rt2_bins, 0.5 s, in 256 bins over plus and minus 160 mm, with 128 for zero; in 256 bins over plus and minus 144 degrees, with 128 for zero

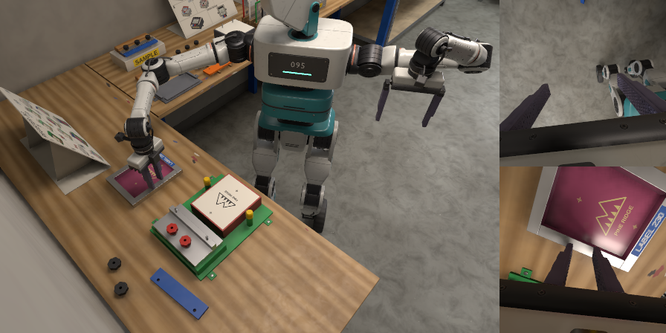R 504 -441 44, 0 0 -100, -97 25 0, 38. L 279 349 289, 0 0 -100, 0 -100 0, 128. Base. Camera 1199 97 1026, -64 -17 -75, -23 97 -2

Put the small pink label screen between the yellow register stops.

0 128 128 126 128 128 146 180 128 128 128 128 128 128 0 128 128 128
